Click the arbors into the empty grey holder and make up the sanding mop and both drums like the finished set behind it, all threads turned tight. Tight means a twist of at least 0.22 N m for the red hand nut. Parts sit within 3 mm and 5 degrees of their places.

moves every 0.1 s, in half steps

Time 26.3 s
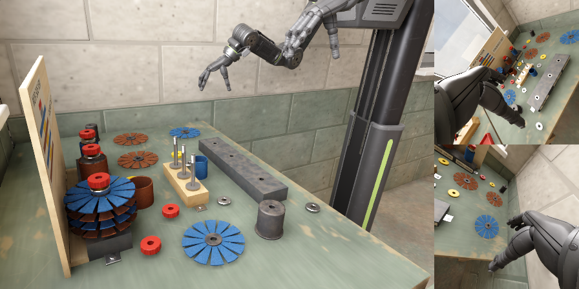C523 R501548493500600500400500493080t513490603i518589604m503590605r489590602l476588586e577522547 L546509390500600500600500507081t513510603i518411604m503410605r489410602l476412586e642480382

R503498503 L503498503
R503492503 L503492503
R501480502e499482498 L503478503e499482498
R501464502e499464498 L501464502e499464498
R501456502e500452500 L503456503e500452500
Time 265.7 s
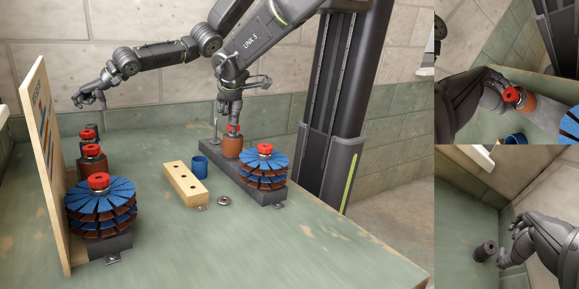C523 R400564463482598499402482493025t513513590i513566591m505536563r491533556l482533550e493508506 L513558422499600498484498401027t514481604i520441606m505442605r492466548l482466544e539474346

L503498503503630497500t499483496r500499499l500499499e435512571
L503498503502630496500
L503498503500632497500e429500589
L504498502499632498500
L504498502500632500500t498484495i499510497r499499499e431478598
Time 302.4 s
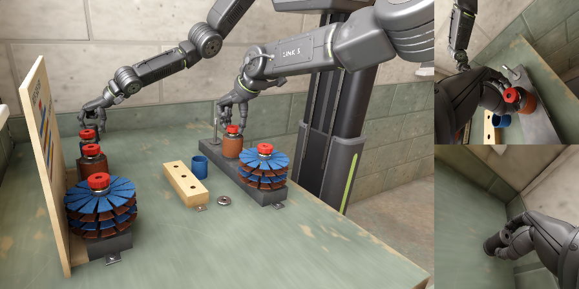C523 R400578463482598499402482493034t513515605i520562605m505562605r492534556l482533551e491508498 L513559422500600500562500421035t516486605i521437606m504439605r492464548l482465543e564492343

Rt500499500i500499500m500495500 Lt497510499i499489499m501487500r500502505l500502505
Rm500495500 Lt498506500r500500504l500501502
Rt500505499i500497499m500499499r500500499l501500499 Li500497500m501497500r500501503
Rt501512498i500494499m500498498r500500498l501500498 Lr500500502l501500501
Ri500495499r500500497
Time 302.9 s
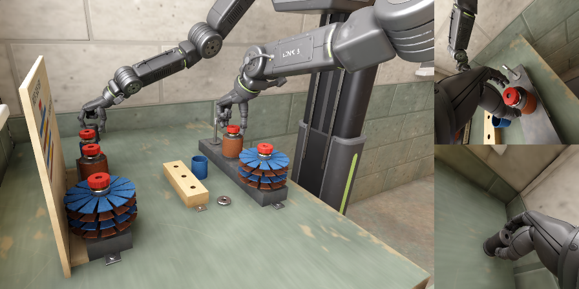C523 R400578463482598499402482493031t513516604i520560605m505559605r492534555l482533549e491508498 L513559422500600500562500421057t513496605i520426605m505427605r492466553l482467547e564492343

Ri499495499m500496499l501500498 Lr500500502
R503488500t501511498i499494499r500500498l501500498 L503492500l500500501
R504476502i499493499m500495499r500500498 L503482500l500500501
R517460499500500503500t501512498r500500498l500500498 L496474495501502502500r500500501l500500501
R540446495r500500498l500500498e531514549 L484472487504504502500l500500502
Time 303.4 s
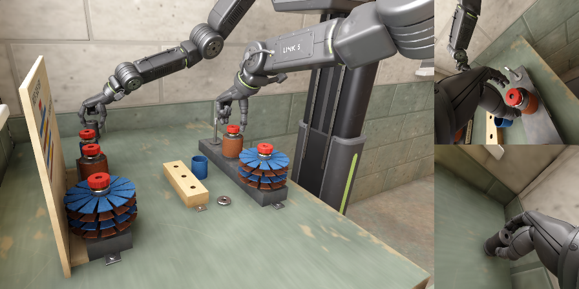C523 R401574462481598499402481493030t513516604i520560606m505558605r492533551l483533546e493509501 L512556421500600500561500421056t513496605i520426605m505427605r492466555l482467549e564491342

R569440489499500508500t501513498r500500498l500500498e553524562 L465490474508510504500
R599444484499500511500t501514497i499492498m500494498r500500498l500500498 L446518462514518507500
R606452483499500514500t501515497r500500498 L440536457515522508500
R595462485499502514500r500501498l500501499 L444538459513518510500e425442501
R578470486498500513500l500501499 L450532463509514508500e428448508
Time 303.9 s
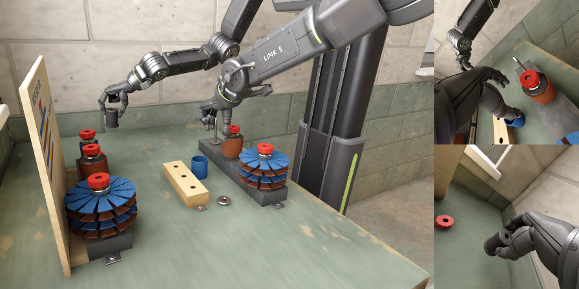C523 R419563459473596499404473493030t512516604i520560605m506558605r492533549l482533544e508515513 L502560415496599509551510414056t513496605i520426605m505427605r492466555l482467550e554481340

R569474489499500511500t502515497 L455530465508512506500e461486512
R582470488499498508500 L456528467508512506500e501532517
R602462484499496508500 L460528471509514508500
R619454480500490506500r500501499l500501499 L473520478508510506500
R625452477500484503500 L488512489
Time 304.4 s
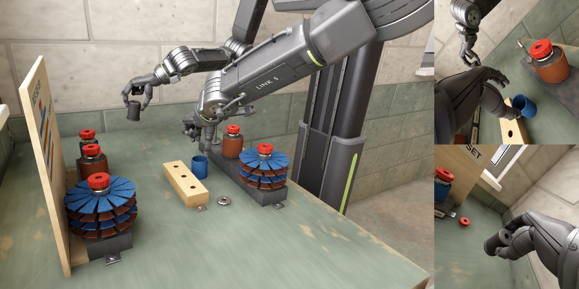C523 R441555455466594497406466490030t513516604i520560605m506558605r492535548l482535543e522518520 L492567407493598517541518411056t513496605i520426605m505427605r492466555l482467550e553486344

R624452479500478500500e554492546 L497504497503502503500
R622454480500478500500e550488547
R622456480500476497500i498492498r499501500 L501498502500500500500
R627458479502478493500 L501498502
R628464478502478487500
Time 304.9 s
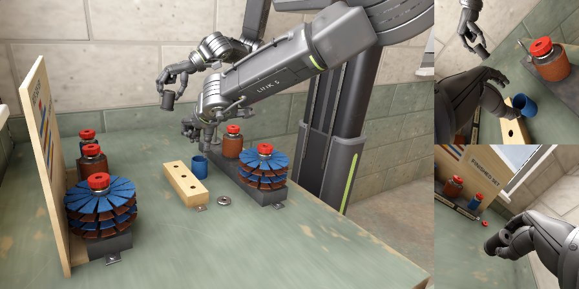C523 R469545450469595492409468474030t513516604i520560605m506558605r491536547l482535543e534516529 L491567407492598517541519411056t513496605i520426605m505427605r492466555l482467550e553487344

R628474478504478483500
R627488476506476482500e537494513
R627502476507476484500e539494509
R614514479507480486500e538492507
R595520485504484492500e536492506
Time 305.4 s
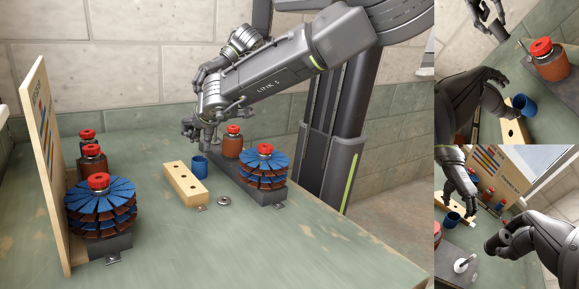C523 R494543446481598492411479459030t513516604i520560605m506558605r491536547l482535543e544514532 L491567407492598517541519411056t513496605i520426605m505427605r492466555l482467550e553487345

R563518491502488496500e525494505
R533510496e513498502
hold
hold
hold
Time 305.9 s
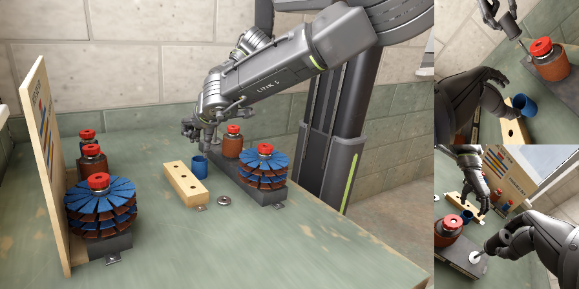C523 R502546444483598492413481455030t513516604i520560605m506558605r491536547l482535543e548513532 L491567407492598517541519411056t513496605i520426605m505427605r492466555l482467550e553487344

hold
hold
R497504500499500496500 L503510503
R494508500498500491500 L503522503
R494512500498500491500 L503538503
R498512501 L501546502
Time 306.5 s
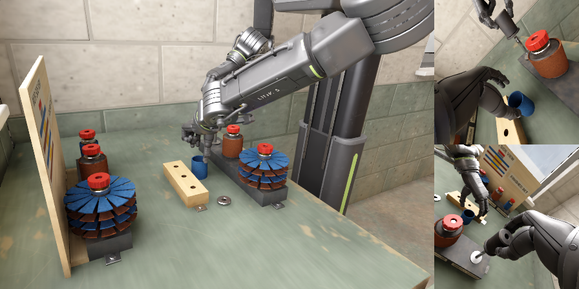C523 R501547444487599491412484455030t513516604i520560605m506558605r491536547l482535543e546514532 L491571407493598517541519411056t513496605i520426605m505427605r492466555l482467550e554490346

R501514502 L501542502
R504516502 L503534500
R504520502 L503522500
R503524500 L501516502
R501534502
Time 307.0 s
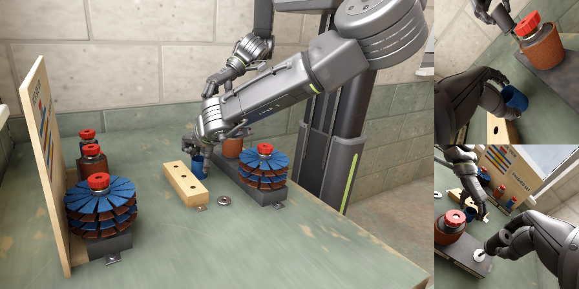C523 R501552444487599491412485455030t513516604i520560605m506558605r491536547l482535543e547513532 L491579407492598517541519411056t513496605i520426605m505427605r492466555l482467550e555496351

R501546502 L501504502
R501556502
R501562502 L503500500
R501554502
R501544502e495502494
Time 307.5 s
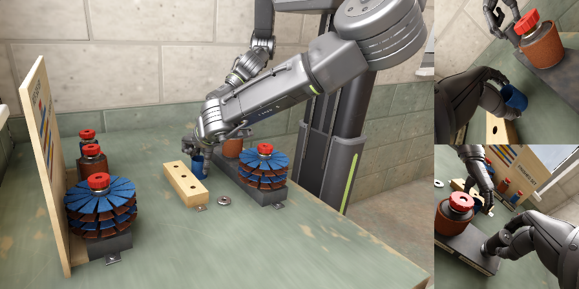C523 R501563444487599491412484455030t513516604i520560605m506558605r491536547l482535543e548514531 L491579407492598517541519411056t513496605i520426605m505427605r492466555l482467550e555496351

R501530502
R501520502
R501512502
hold
R503500500
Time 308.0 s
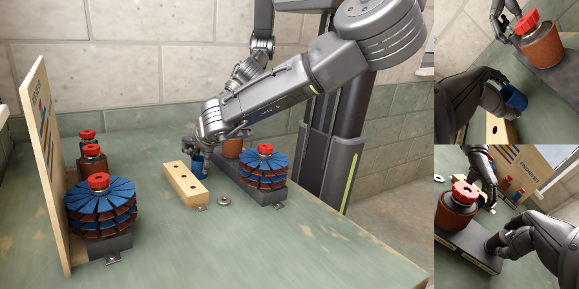C523 R501568444487599491412484455030t513516604i520560605m506558605r491536547l482535543e547514531 L491579407492598517541519411056t513496605i520426605m505427605r492466555l482467550e555496351

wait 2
Rt500508499i500496499m500497499 Lt500496500i500505500m500505500
Rt499500500i500499500m500499500
Rt500499500i500501500m500501500 Li500505500m500505500
Rt500499500i500502500m500502500 Lt500496500i500505500m500505500
Rt501499500i500503500m500503500 Li500505500m500505500
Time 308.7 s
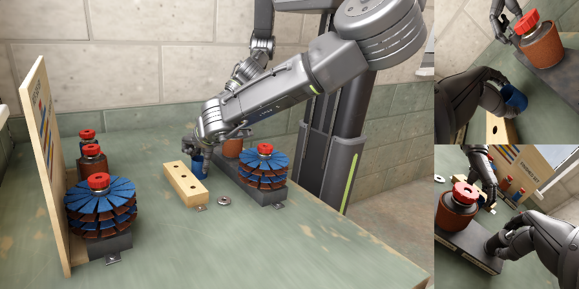C523 R501568444487599491412484455033t512514605i520561605m506559605r491536547l482535543e547514531 L491579407492598517541519411048t513492605i520432605m505432605r492466555l482467550e555496351

Rt500498500i500503500m500503500 Lt500496500i500505500m500505500
Rt500494500i500506500m500508500r500500501l500499503 Lt500496500i500505500m500505500
Rt500496500r500498505 Lt500496500i500505500m500505500
Ri500504500l501498505 Lt500501500i500505500m500499500
Rr500499503 Lt500496500i500501500m500501500
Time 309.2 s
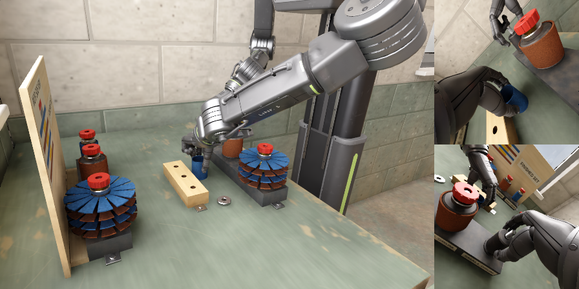C523 R501568444487599490412484455045t512510605i520568605m506568605r491534551l482534546e547514531 L491579407492598517541519411039t513489605i520439606m505438605r492466555l482467550e555496351

Rr500500502l500500502 Lt500491499i499502499m500503499r500500498l500500498
Rr500500502l500500501 Lt501485498i499504499m500506498
R501492502l500500501 Lt501487498r500500497l501500498
R501480502r500500502l501500501 Lt501487498i500507499m500507498l501499498
R500460500500502500500l501500501 Lr500500498
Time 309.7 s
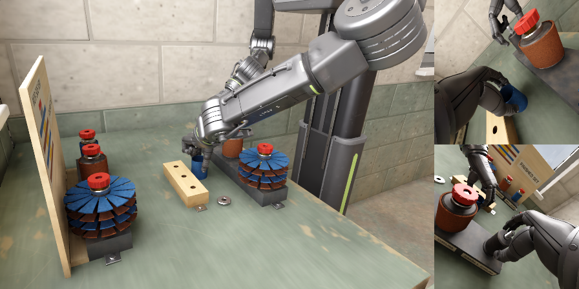C523 R501567444487599490412485455046t513510605i520568605m506568605r491534554l482533549e547514531 L491579407492598517541519411036t513487605i520438605m505438605r492466553l482467548e555496351

R498438501498504501500l501500501 Lr500500498l500500498
R493416501496506501500r500500501l500500501 Lr500500498l500500498
R486396499493508504500e495500504
R471388496490510506500 Lr500500498l500500498
R451390495489512509500
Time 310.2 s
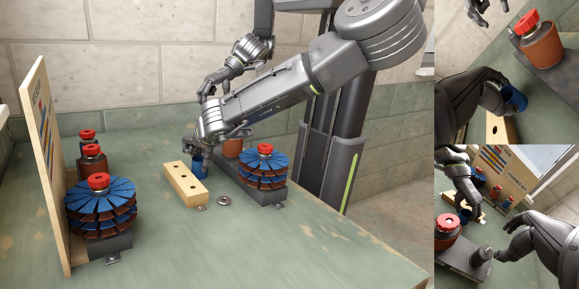C523 R498548444485598487410481460046t513510605i520568605m506568605r491534555l482533550e547514532 L491579407492598517541519411036t513487605i521439605m506438605r492466550l482466545e555496351

R426412490489512509500e488520461
R402444486489512509500e474526451 Lr499499498l500499499
R388480485491512505500e454524450 L501490502
R382512485493512501500e436520455 L501476502
R382536485495512497500e431514459 L502456512500498500500
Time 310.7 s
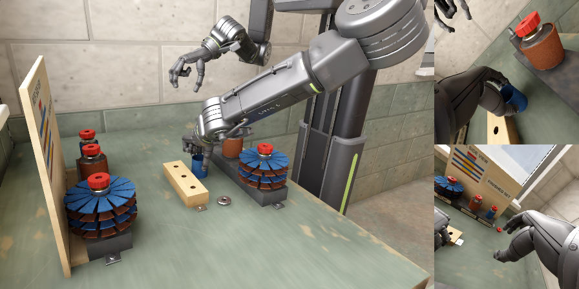C523 R479537441480596482408475469046t513510605i520568605m506568605r491534555l482533550e539518523 L491578407492598517541519411036t513487605i521439605m506438605r491465548l482465543e555495350

R385552485493512495500e434512459 L506438529500494500500e480446467
R397556487495512494500 L515430545500492500500e464432467
R417550489496510495500 L517434554500492500500e445420476
R433542492496508495500 L518442564503492500500e399390505
R439540494496506495500 L520444570504494499500e346346550
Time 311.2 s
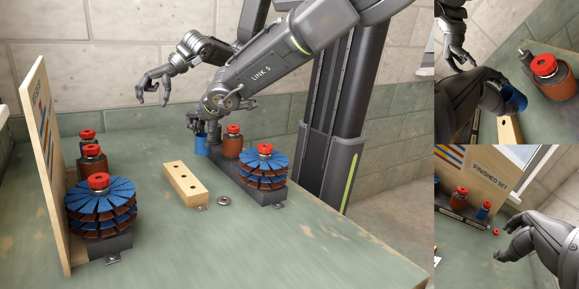C523 R455548437483597480405478478046t513510605i520568605m506568605r491534555l482533550e527520514 L493564417491598517545520413036t513487605i521439605m506438605r491465548l482465543e544479345

R425548493498506491500 L523436570502490499500e345334580
R408560491498508486500 L527426575499488498500e384366586
R397564487499508480500 L530422585496484498500e426406576
R395566484497508479500 L534428592496484498500e444432574
R394564483497508479500 L532454583497488500500e461472562
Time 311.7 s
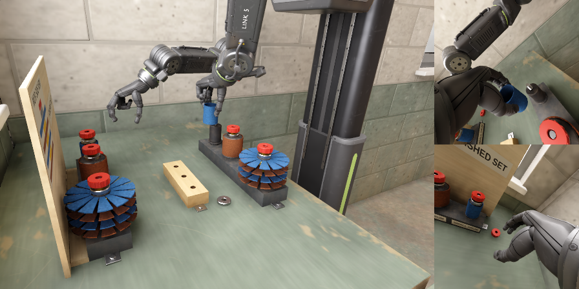C523 R435562435493598479402490483046t513510605i520568605m506568605r491534555l482533550e512518504 L499548435489598516554519418036t513487605i521439605m506438605r491465548l482465543e519451362

R396564486499508480500 L526484567500490500500e475506548
R410556487498508486500 L514502541500494500500e489522525
R428544490498506491500
R458526494499504496500 L504502505
L506500500
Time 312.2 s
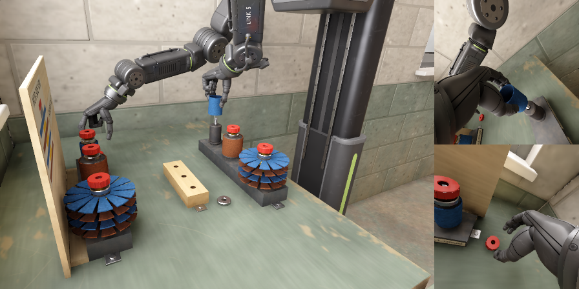C523 R416574432503597478401500488046t513510605i520568605m506568605r491534555l482533550e496511490 L501547444489598515558519420036t513487605i521439605m506438605r491465548l482465543e515452369

hold
hold
R503500500
Re492494499
hold
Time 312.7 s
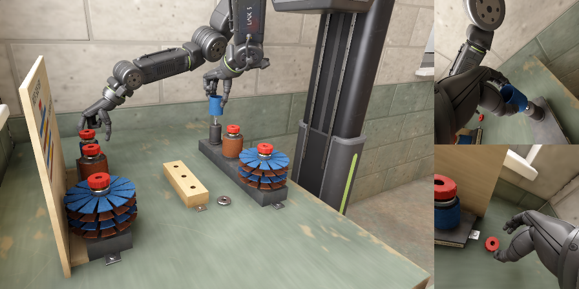C523 R416574432503598478401501489046t513510605i520568605m506568605r491534555l482533550e495510489 L502547444489598515558519420036t513487605i521439605m506438605r491465548l482465543e515452369

hold
hold
Lt502487498i498507499r500499499l500499499
hold
hold
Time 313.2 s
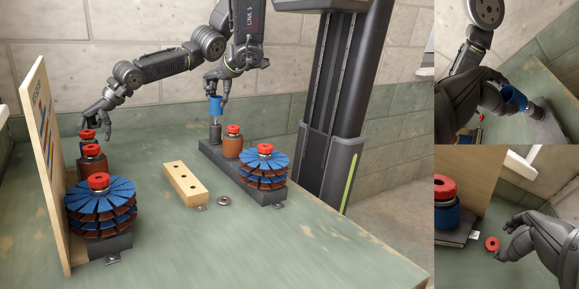C523 R416574432503598478401500489046t513510605i520568605m506568605r491534555l482533550e495510490 L502547444489598515558519420036t514487605i519439605m506438605r491464547l482464543e515452369

R502498499
hold
hold
hold
L501506502500500497500
L501514502499500493500
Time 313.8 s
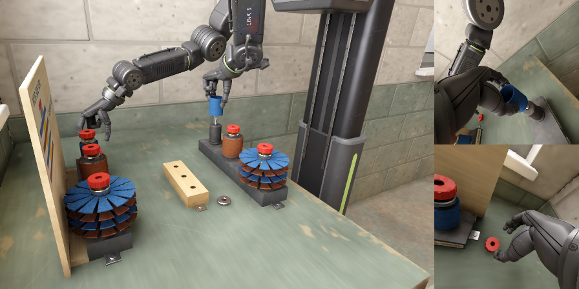C523 R416574432503598478401500489046t513510605i520568605m506568605r491534555l482533550e495510490 L502547444490598515558518420036t514487605i519439605m506438605r491464547l482464543e515452369

L501522502
L503528500t499487498i500507499m500506499
L503528500
L503524500
L503518500e505520496
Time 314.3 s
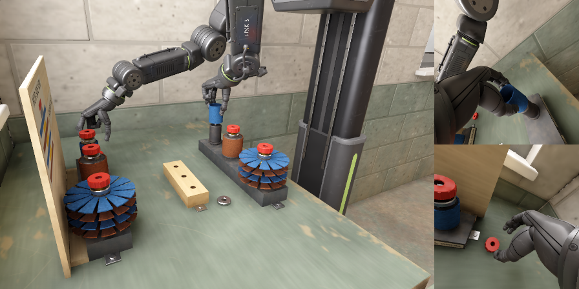C523 R416574432503598478401500489046t513510605i520568605m506568605r491534555l482533550e495510490 L502553444492599515558517420036t513487605i520439606m506438605r491464547l482464543e515457370

L503514500e508522491
L502514499e511526488
L503514500e511526488
L503518500e509524492
L503524500e509530498
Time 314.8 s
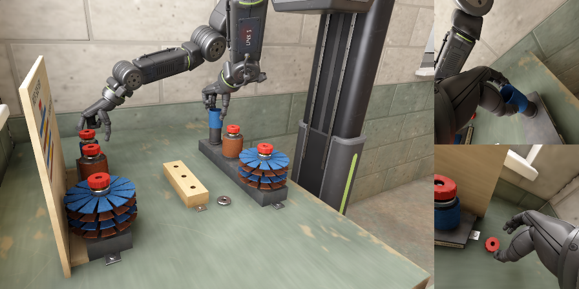C523 R416574432503598478401500489046t513510605i520568605m506568605r491534555l482533550e495510490 L502557444492599515558517420036t513487605i520439606m506438605r491464547l482464543e517462368

L502534499e510536499
L503544500e516548497
L503544500t502487498e519548494
L503538500e520546493
L502528499e516534494
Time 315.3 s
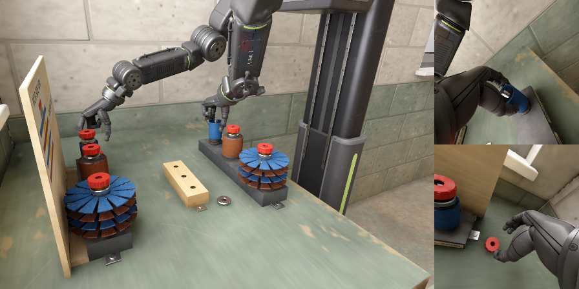C523 R416574432503598478401500489046t513510605i520568605m506568605r491534555l482533550e495510490 L502565444492599515558517420036t513487605i520439606m506438605r491464547l482464543e520471367

L502520499
L503512500
hold
L503500500
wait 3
L503486500t500490499i499505499m499505499
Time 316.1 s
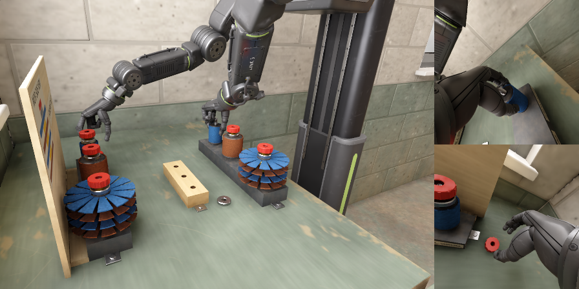C523 R416574432503598478401500489046t513510605i520568605m506568605r491534555l482533550e495510490 L502568444492599515558517420036t514487605i520439606m506438605r491464547l482464543e522475367

L502470499t500497500i500502500m500502500
L500446494502498499500t500501500i500499500m500499500
L503430485504496499500t500501500
L503420458511492501500t500501500i500498500m500498500
L506424427517490504500t500502500i500498500m500498500
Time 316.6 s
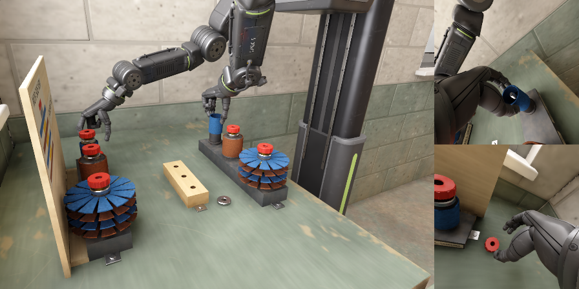C523 R416574432503598478401500489046t513510605i520568605m506568605r491534555l482533550e495510490 L502558442492598516559518422039t514489605i520437606m506437606r491464547l482464543e521465362

L507450397520488504500t500505500i500494500m500493500r500501501l500501501
L510480379517488501500i500492500m500493500r500502503l501503502e631518376
L510508370513488497500t499502500i500494500r500501505l501503504
L508522367506488495500l500500504
L506532371502490490500r500500502l500500503
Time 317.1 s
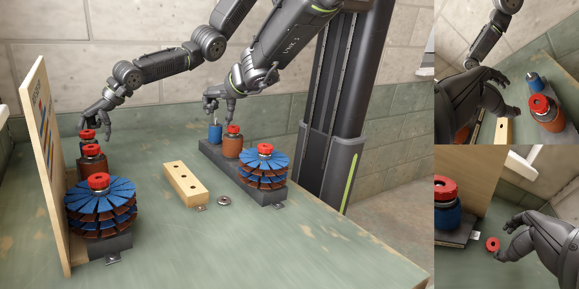C523 R416574431503598478401500489046t513510605i520568605m506568605r491534555l482533550e495510490 L502552416489596527567527431051t513493605i520429606m506429606r491466551l482467546e547467338

L506538374500490487500r500499503l501501502
L506546377496490483500l501501502
L504552378490490479500r500500502
L502558385488492476500r500500501l500500501e514508498
L500562395486492475500r500500501l500500501
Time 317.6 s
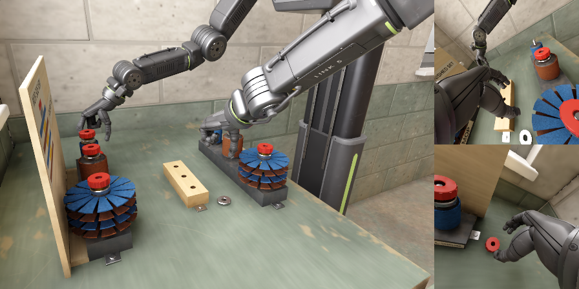C523 R416574431503598478401500489046t513510605i520568605m506568605r491534555l482533550e494510489 L503561391499597524574517435051t513493605i520429606m506429606r492465554l482468549e564473332

L500558413490494479500r500500501
L501548433493494485500
L503530461r500501501
hold
hold
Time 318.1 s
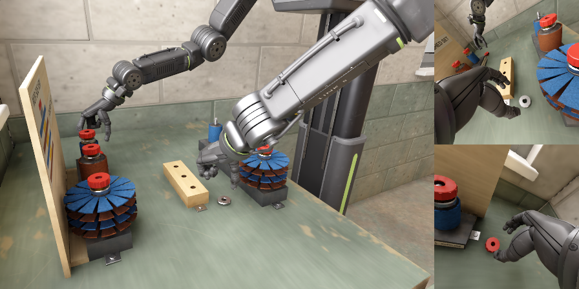C523 R416574431503598478401500489046t513510605i520568605m506568605r491534555l482533550e495510490 L504572374511598519578504437051t513493605i520429606m506429606r492466556l482468550e564476334

hold
hold
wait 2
Li499499500
Lt500504500i498495500m499509497
Lt500510500i496489500m499526483
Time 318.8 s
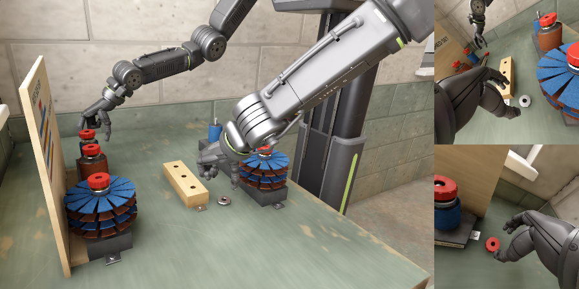C523 R416574431503598478401500489046t513510605i520568605m506568605r491534555l482533550e495510490 L504572374510598519578504437052t513493605i520427606m505431605r492466556l482468550e564476334

Lt500515499i494485499m499531468
Lt500514498i494488498m500523465
Li497493498m500508476
Li498498499m501503490
Lm501501495
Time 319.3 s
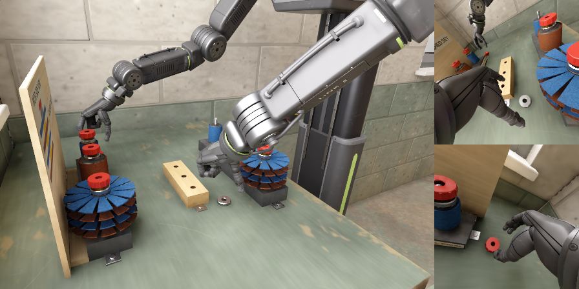C523 R416574431503598478401500489046t513510605i520568605m506568605r491534555l482533550e495510490 L504572374510598519578504437060t513510603i513411604m505463566r492466556l482468550e564476334

hold
Lt500491500i500505501m500500497
L501502504t500487496i500510499
L501504504t500484489i500515491
L502506506t500487488i500514487
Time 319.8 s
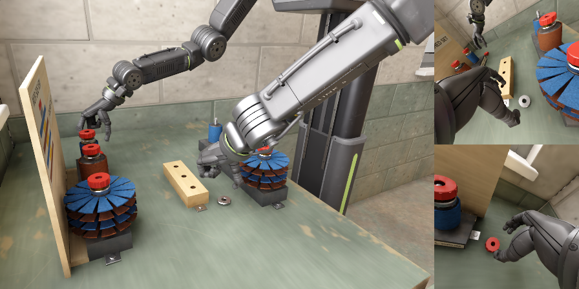C523 R416574431503598478401500489046t513510605i520568605m506568605r491534555l482533550e495510490 L504573375510598519578504437037t513495597i513426600m505463562r492466556l482468550e564477334

L504506505t500490491i500510489
L503506503t500496496i500503495
L503506503t500498498i500503498
L503504503t500499499
L501504504i500502500
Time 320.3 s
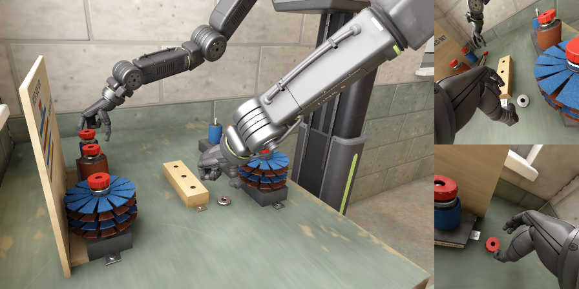C523 R416574431503598478401500489046t513510605i520568605m506568605r491534555l482533550e495510490 L504574375510598519578504437026t513488590i513434591m505463562r492466556l482468550e564478335

L501506504
L503506503
L504506505
L503504503
L503506503
